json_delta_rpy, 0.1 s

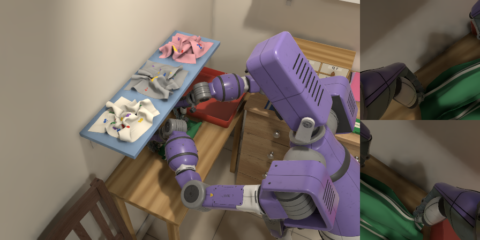R 648 -196 29, 2 0 -100, 100 -3 2, 0, tips 15 41 125, 23 49 125, 5 50 126, -13 47 122. L 656 -4 27, 2 0 -100, -100 3 -2, 0, tips 17 -46 121, 21 -58 125, 4 -54 124, -12 -53 122. Base. Camera 117 732 1168, 34 -59 -73, -89 -46 -4

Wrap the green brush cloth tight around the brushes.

{"right": {"position": {"x": -0.7, "y": 0.0, "z": 2.7}, "rotation": {"roll": 0.0, "pitch": -0.6, "yaw": 0.2}}, "left": {"position": {"x": -1.6, "y": 0.2, "z": 3.4}, "rotation": {"roll": 0.0, "pitch": -0.7, "yaw": 0.2}}}
